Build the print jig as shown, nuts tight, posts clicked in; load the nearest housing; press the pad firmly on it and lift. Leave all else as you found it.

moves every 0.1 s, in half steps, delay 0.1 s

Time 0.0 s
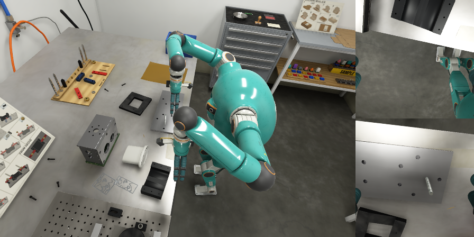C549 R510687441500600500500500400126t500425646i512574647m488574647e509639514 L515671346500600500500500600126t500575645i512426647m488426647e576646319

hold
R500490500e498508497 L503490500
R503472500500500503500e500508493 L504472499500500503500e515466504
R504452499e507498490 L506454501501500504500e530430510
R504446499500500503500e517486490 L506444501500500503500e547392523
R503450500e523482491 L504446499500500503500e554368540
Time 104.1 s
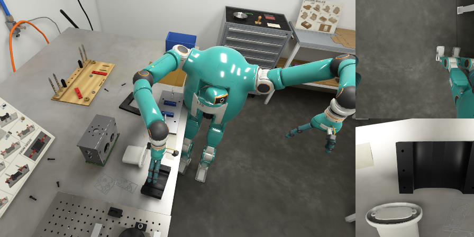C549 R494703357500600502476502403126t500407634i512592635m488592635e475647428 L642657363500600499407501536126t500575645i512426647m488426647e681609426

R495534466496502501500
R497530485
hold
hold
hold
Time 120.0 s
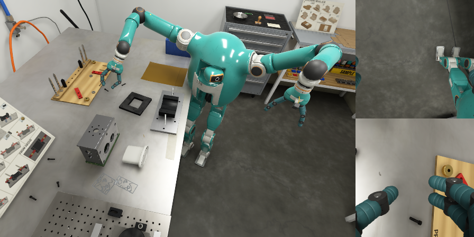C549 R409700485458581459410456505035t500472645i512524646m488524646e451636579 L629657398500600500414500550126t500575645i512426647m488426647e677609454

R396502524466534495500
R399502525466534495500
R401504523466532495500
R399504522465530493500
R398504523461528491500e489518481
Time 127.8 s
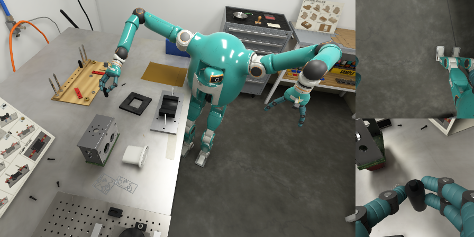C549 R417694464473550417409515539016t500484645i512515646m488519646e450638579 L629657397500600500414500550126t500575645i512426647m488426647e677609454

R600496454500482500500
R598498455502482499500
R598498455503480500500
R600498454501480502500
R600500454500480500500
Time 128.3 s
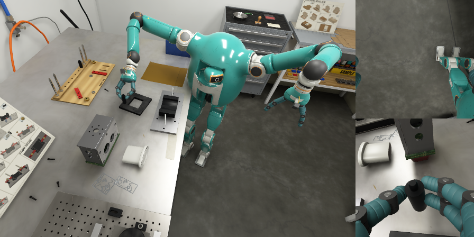C549 R444694451488551415403514522016t500484645i512515646m488518646e447642572 L629657398500600500414500550126t500575645i512426647m488426647e677609454

R598502455502480499500e487522445
R598504455503482500500e490522436 Le502500499
R597502453501482502500e491526430
R598510455501480502500e494530425
R598506455501480502500e499528421
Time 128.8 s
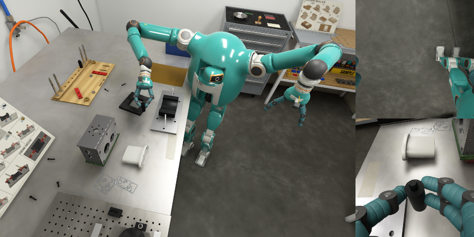C549 R472694438503552415401513505016t500484645i512515646m488518646e443649556 L629657398500600500414500550126t500575645i512426647m488426647e677609454

R597506456501482502500e504528418
R591518458501482502500e508530420
R568530467500486500500
R537544483
R514554495
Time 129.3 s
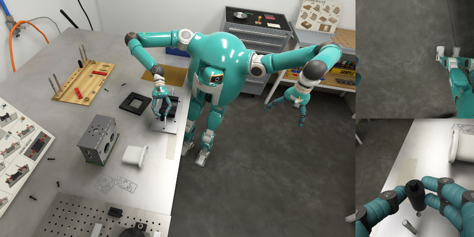C549 R496699427516553417401512489016t500484645i512515646m488518646e444657536 L629657397500600499414500550126t500575645i512426647m488426647e678609454

R503548500
R500530500
R500512500
hold
hold
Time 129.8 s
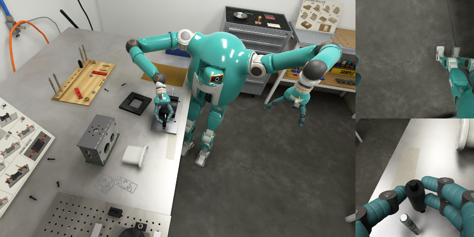C549 R498709426516553417401512488016t500484645i512515646m488518646e445666534 L629657398500600499414500550126t500575645i512426647m488426647e678609454

R498506501
R497514502
R498518501
R500516500
R500516500
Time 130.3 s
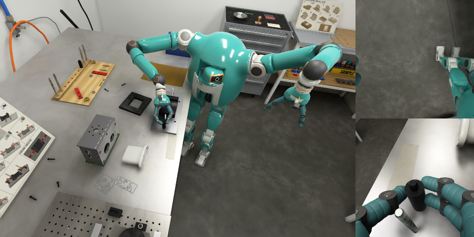C549 R498712426516553417401512488016t500484645i512515646m488518646e445668534 L629657398500600500414500550126t500575645i512426647m488426647e678609454

R500514500
R500510500
hold
hold
Rt500507498i500494498m500494498
Rt500502499i500498499m500498499
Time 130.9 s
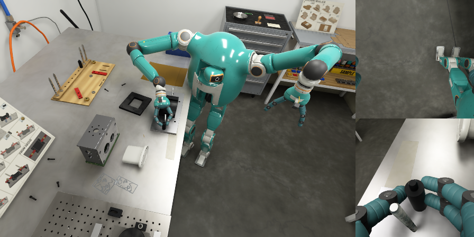C549 R498715426516553417401512488016t500484645i512515646m488518645e446670534 L629657398500600500414500550126t500575645i512426647m488426647e678609454

Rt500499500i500501500m500501500
Rt500498500i500502500m500502500
Rt500497500i500504500m500503500
Rt500496500i500505500m500504500
Rt500495500i500506500m500505501
Rt500496500m500502501
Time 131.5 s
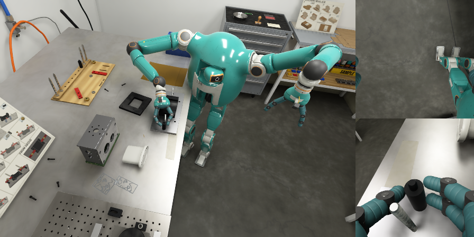C549 R498715426516553417401512488024t500479646i512519646m488521646e446670534 L629657398500600500414500550126t500575645i512426647m488426647e677609454

Rt500497500
hold
R500498500i500501500
R500486500
R500472500
